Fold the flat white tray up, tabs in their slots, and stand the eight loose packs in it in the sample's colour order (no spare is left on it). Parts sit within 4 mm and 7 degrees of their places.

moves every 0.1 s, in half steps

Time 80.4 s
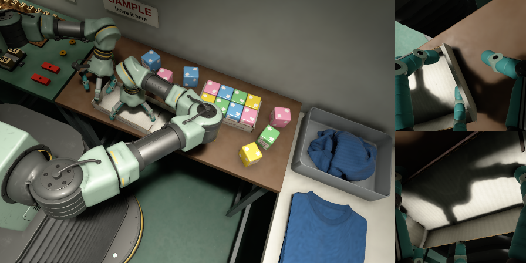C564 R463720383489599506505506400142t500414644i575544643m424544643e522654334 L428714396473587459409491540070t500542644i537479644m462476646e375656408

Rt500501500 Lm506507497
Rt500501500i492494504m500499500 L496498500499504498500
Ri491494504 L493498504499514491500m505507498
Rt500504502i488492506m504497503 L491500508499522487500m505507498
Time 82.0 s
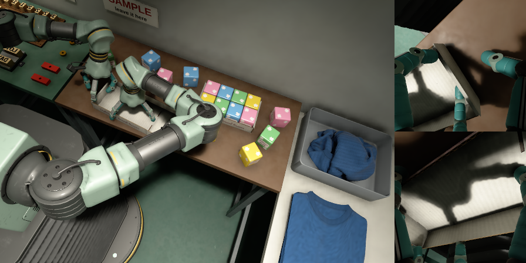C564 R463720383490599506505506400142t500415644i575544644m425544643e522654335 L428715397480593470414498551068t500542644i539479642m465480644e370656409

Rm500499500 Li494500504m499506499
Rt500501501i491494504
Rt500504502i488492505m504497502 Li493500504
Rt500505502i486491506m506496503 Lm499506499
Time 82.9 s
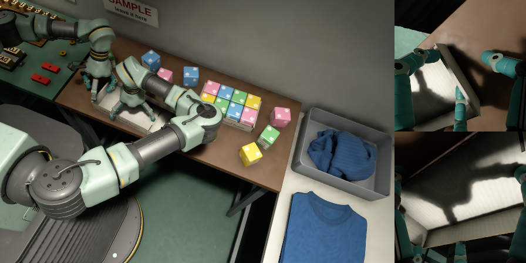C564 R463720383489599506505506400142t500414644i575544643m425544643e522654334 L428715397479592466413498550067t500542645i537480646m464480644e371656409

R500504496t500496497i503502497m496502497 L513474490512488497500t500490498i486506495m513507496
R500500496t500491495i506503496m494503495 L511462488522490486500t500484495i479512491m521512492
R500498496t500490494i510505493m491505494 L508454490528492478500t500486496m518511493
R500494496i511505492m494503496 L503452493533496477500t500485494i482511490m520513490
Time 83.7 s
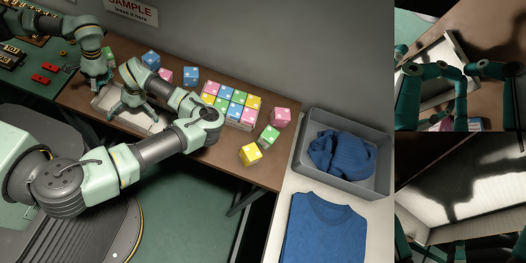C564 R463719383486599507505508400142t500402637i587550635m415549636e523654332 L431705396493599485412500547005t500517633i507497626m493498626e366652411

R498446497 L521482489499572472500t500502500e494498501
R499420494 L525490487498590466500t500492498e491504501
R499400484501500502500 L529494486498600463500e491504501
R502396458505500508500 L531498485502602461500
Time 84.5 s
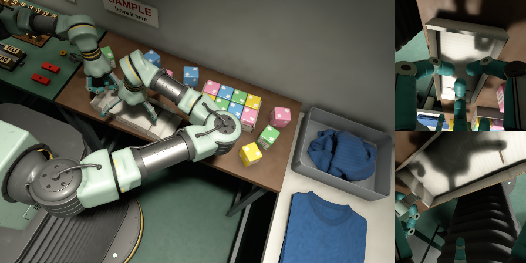C564 R464697373478597512504513401142t500402637i585549636m415549636e532644319 L440703393512598485481517597020t500518633i515491632m484491632e364652412

R514416371513498528500 L536498482515600460500
R510434395511498521500 L533498484519600459500
R504452424508500516500 L529498486524598459500
R501472457 L529498489527598457500
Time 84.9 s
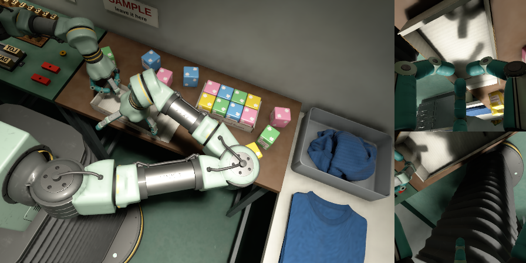C564 R466685354464592518502521402142t500402637i585549636m415549636e538641297 L447703390525595483540506592020t500518633i515491632m484491632e363653412

L529500489527592460500
L526500489524582464500
L520498490520566471500
L512498493
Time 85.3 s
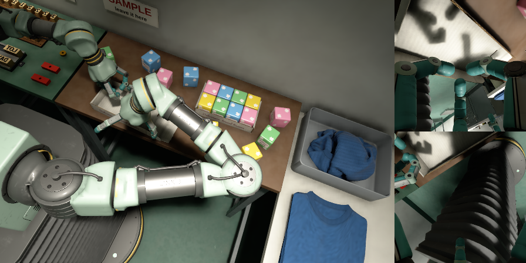C564 R466683352462591519502521402142t500402637i585549636m415549636e539641293 L451703389535592482574485565020t500518633i515491632m484491632e361654412

L504496495508522490500
hold
hold
hold
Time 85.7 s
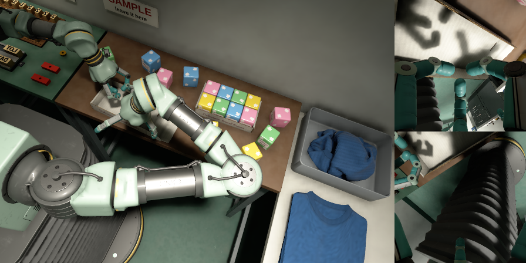C564 R466683351462591519502521402142t500402637i585549636m415549636e539641293 L452703388537591481579479557020t500518633i515491632m484491632e361654412

hold
hold
hold
R496496498
L494498499
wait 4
Lt500498501i500500501m500500501
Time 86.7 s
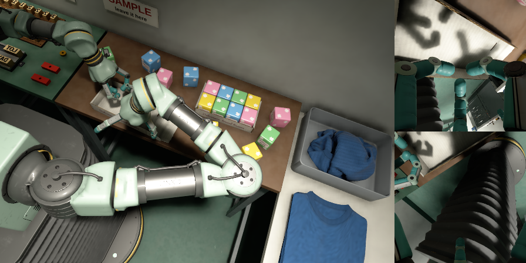C564 R466683351462591519502521402142t500402637i585549636m415549636e539640293 L452703388537591481579480557020t500518633i515491632m484491632e361654412

Lt500490505i500499508m499500509
Lt500473506i499498517m500500517
Lt500459500i499497520m500501519
Lt500459490i496498513m502502513
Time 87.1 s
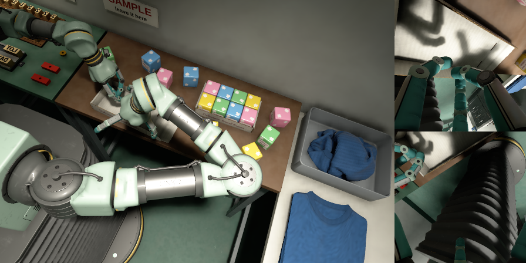C564 R466683351462591519502521402142t500402637i585549636m415549636e539640293 L452703388537591481579480557023t500485639i517487653m481490652e361654412

Lt500474490
Lt500491495
Li493504498m507504499
Lt500506504i465523476m536521477
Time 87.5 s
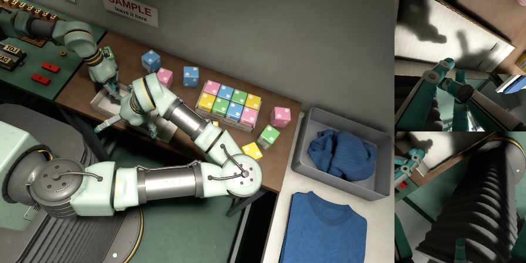C564 R466683351462591519502521402142t500402637i585549636m415549636e539640293 L452703388537591481579480557023t500469631i509490654m487494654e361654412

Lt500513505i450534415m554530415
Lt500525505i482514376m522510374
Lt500529504i506497380m490483385
Lt500529512i510489390m487476405
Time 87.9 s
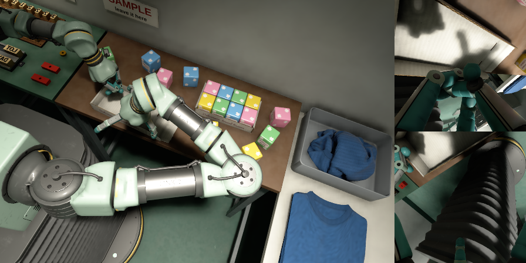C564 R466683351462591519502521402142t500402637i585549636m415549636e539640293 L452703388537591481579480557034t500467609i486509626m514522609e361654412

Lt500531522i513490396m487478413
Lt500532528m484476413
Lt500526527i514490397m486476413
Lm486478414
Rt500503503i497498503m503498503 Lm483476413
Rt500509506i492496506m508496506 Lt500526528i515490398m484476414
Rt500513509i488493509m512493509 Lm484478414
Rt500512507i489494508m511494508 Lm481476413
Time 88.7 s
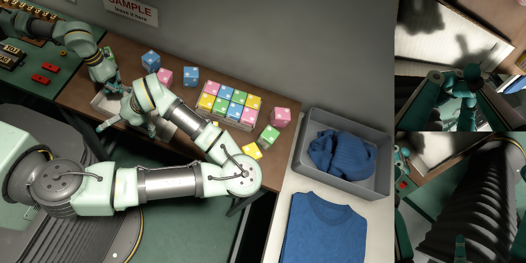C564 R466683351462591519502521402142t500410642i578545642m422545642e539640293 L452703388537591481579480557033t500469604i486508626m514522608e361654412

Lm483476414
Lt500526528i516490399m483478414
Lm480476413
Li516490400m482476414
Rt500507500i494496500m506496500 L496502498499500498500t500526528m481478415
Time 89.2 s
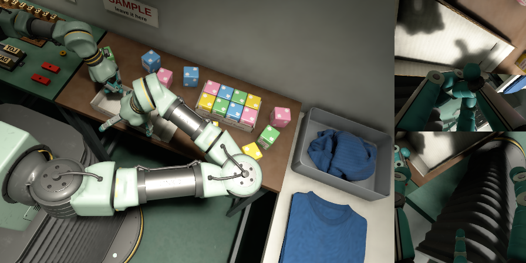C564 R466683351462591519502521402142t500418647i571541647m429541647e539640293 L452703388537591481579480557033t500468603i486508625m514522608e361654412

Rt500512500i489494500m511494500 L495516496499498498500i517490401m479476414
Rt500511500 L494538494501496497500t500530530m480476415
Rt500509499i491495499m509495499 L493566493t500526528m480478415
Rt500506500i491495500m509494500 L494588494t500531532i518491402m477476414
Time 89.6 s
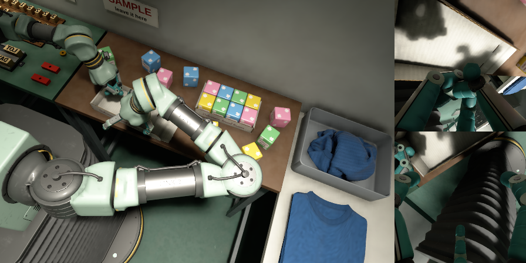C564 R466683351462591519502521402122t500431647i560535647m441535647e539640293 L452707388538591482578479558033t500469602i485508625m515522608e360657411

Rt500505500i490494500m510494500 L496598493m480477415
Rt500505500i490494500m510494500 L498592497t500527529i519491403m480478415
Rt500507500i490494500m510494500 L498576497t500527530m477477414
Rt500508500i491495500m509495500 L496560498t500525530m480478415
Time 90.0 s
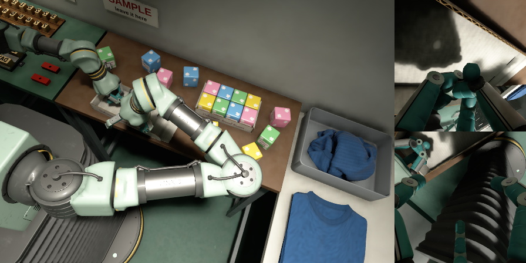C564 R466683351462591519502521402098t500438647i547527647m453527647e539640293 L451722387538591482578479559033t500469599i485507625m515521608e359666409

Rt500508500i496498500m504498500 L494548499i519491404m477476415
Rt500508500i497498500m503498500 L496540500m479476415
Rt500504500i499500500m501500500 L496536500m480478416
Rt500502500i491495499m509495499 L496536500i520491404m477476415
